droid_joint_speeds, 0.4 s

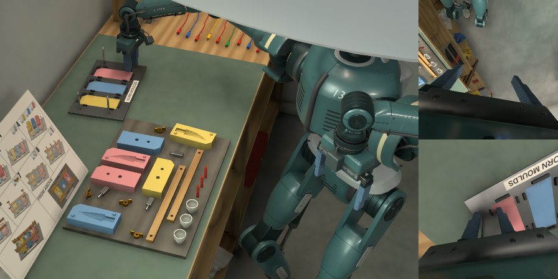R joints 76 93 -100 50 -71 72 -165, 249 -756 31, 3 2 -100, 87 49 4, 37. L joints -10 129 39 116 -45 92 -135, 324 263 345, 0 0 -100, 0 100 0, 110. Torso joints 403. Base. Camera 1149 871 1336, -46 -59 -66, -81 58 4

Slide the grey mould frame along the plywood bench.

[-0.01, 0.28, 0.17, 0.69, -0.31, 0.04, 0.79, 0.83, -0.01, 0.01, 0.00, 0.00, 0.00, 0.00, 0.00, 0.00, 0.000, 0.000, 0.000, 0.000]
